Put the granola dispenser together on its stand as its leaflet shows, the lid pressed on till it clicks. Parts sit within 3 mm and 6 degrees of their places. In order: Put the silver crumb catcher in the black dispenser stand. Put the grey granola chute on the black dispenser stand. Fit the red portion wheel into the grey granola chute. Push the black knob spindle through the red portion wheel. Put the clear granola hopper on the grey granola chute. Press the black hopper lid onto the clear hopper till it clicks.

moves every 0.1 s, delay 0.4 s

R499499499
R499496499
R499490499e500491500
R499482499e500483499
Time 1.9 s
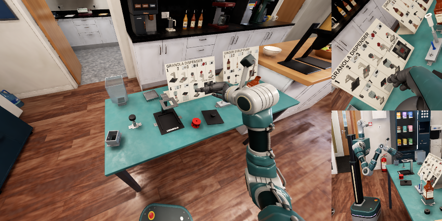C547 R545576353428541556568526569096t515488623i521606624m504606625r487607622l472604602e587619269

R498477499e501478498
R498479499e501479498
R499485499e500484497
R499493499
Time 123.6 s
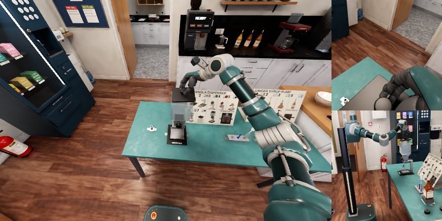C548 R526595371462591484473505596022t515527624i523565625m505564625r489543555l478542551e592584292

R501501499492500507500
R500500499
hold
hold
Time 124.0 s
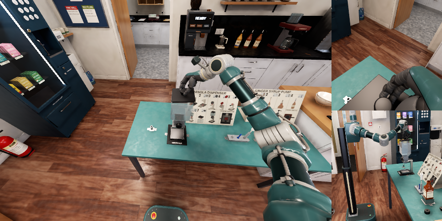C547 R526595371458589479473509596022t515527624i523565625m505564625r489543555l478542551e592584292

R498500498
R499503499
R499505499
R499505499t503530489
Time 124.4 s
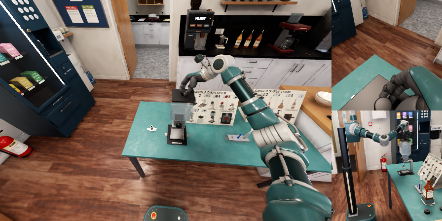C548 R526596371455586475472513595022t515527624i523565625m505564625r489543555l478542551e591585292

R499504499
R499504499
R498503500
R496501501
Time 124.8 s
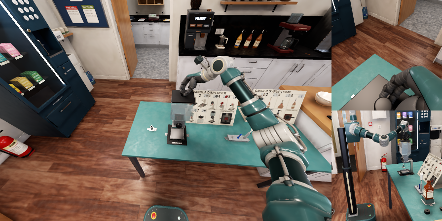C548 R526597371455586475472513595022t515527624i523565625m505564625r489543555l478542551e591585292

R495500502
R496499502
R497500501
hold
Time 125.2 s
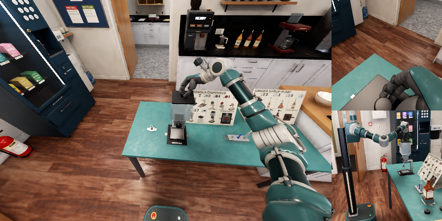C548 R526599371455586475472513595022t515527624i523565625m505564625r489543555l478542551e591586292

R499502498502500501500
R500503497503500502500
R501504496504500503500
R500503496504500503500
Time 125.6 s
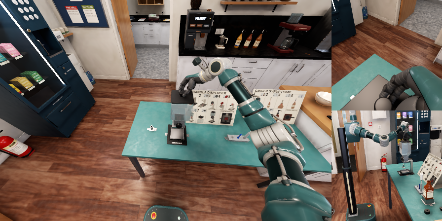C548 R525599372455586475472513595022t515527624i523565625m505564625r489543555l478542551e590586293

R500503497
R500502498
R499501499
hold
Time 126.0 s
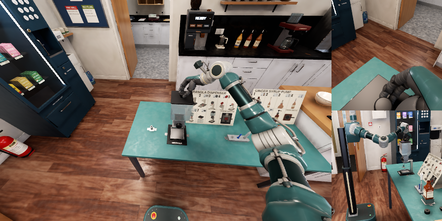C548 R526600372452585479472508596022t515527624i523565625m505564625r489543555l478542551e591588291

hold
R499501498i498483494m501488495
R499503498
R499505498
R498506499
R498508499500500500500
R498510499
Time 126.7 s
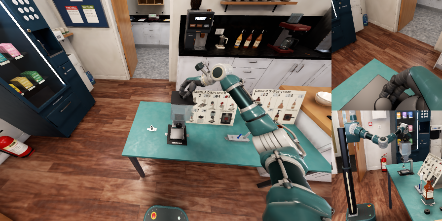C547 R526601372451585480472506596022t515527624i524565625m506564625r489543555l478542551e592590290

R498511498
R498512498
R498513498
R498514498t502530488i497485495m498487494
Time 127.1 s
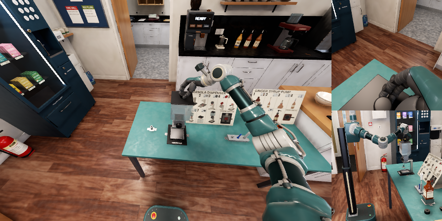C547 R526602372451585481472505596022t516527624i524565625m507564625r489543555l478542551e592590290

R498516498
R498517498
R499500500500500500500
R499500499499500499500
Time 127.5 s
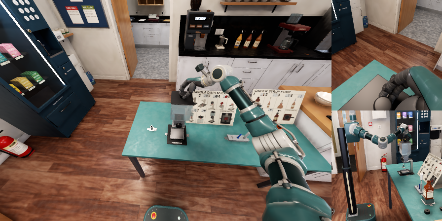C547 R526602373450585481472505596022t516527624i524565625m507563624r489543555l478542551e592591290

hold
hold
hold
hold
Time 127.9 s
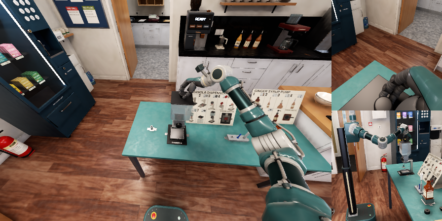C547 R526602373450584481471504596022t516527624i524565625m505563624r489543555l478542551e592591291

R499499499
hold
hold
hold
